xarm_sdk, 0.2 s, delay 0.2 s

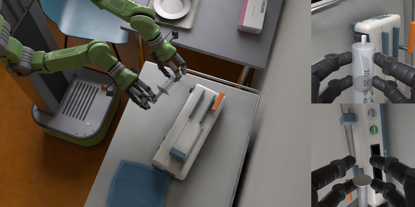R 576 -181 1030, 85 -32 -41, -38 16 -91, 17, tips 18 -17 147, 18 16 146, -18 17 147, -18 -16 146. L 636 -40 1033, 59 -24 -77, 72 -28 64, 23, tips 18 19 145, 18 -19 146, -18 -19 146, -18 19 146. Camera 786 -641 2199, -15 37 -92, 94 34 -2
right.set_servo_cartesian([576.5, -181.5, 1030.0, -114.4, 0.7, -111.2])
right.set_gripper_position(118)
right.move_thumb(18.4, -17.0, 146.6)
right.move_index(18.4, 16.5, 146.4)
right.move_middle(-18.4, 17.4, 147.2)
right.move_ring(-18.4, -15.5, 146.5)
left.set_servo_cartesian([636.1, -39.5, 1033.4, 140.5, 0.2, 68.2])
left.set_gripper_position(152)
left.move_thumb(18.3, 19.1, 145.4)
left.move_index(18.4, -19.4, 145.7)
left.move_middle(-18.4, -19.5, 145.7)
left.move_ring(-18.4, 19.1, 145.6)

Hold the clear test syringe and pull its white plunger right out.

right.set_servo_cartesian([563.5, -215.7, 1030.4, -114.3, 0.5, -111.6])
right.set_gripper_position(132)
right.move_thumb(18.4, -19.2, 146.5)
right.move_index(18.4, 19.4, 147.0)
right.move_middle(-18.4, 19.2, 146.5)
right.move_ring(-18.4, -22.1, 148.1)
left.set_servo_cartesian([637.1, -36.6, 1033.0, 140.5, 0.1, 68.3])
left.set_gripper_position(53)
left.move_thumb(18.4, -3.6, 135.1)
left.move_index(18.4, 13.7, 128.4)
left.move_middle(-18.4, 13.6, 128.4)
left.move_ring(-18.4, -13.6, 128.7)
